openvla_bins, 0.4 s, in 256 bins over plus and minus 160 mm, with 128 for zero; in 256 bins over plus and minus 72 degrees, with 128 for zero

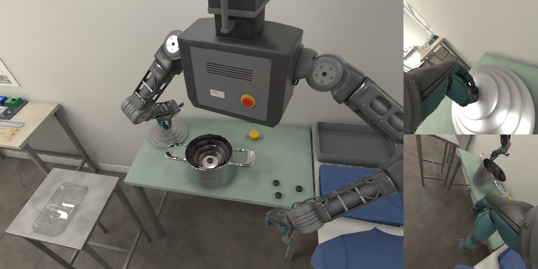R 279 355 958, 20 78 60, -52 -43 74, 79, tips 15 0 124, 21 93 125, 4 94 126, -12 94 122. L -218 -52 1636, 11 70 71, 83 33 -45, 23, tips 17 -28 124, 24 -66 125, 6 -66 125, -10 -41 58. Base. Camera 1171, -11 -70 -71

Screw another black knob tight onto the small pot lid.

128 128 128 128 128 128 209 128 128 128 128 128 128 128 128 128 128 128 128 129 129 127 139 192 192 21 127 128 129 128 128 128 128 128 128 128 128 128 128 128 128
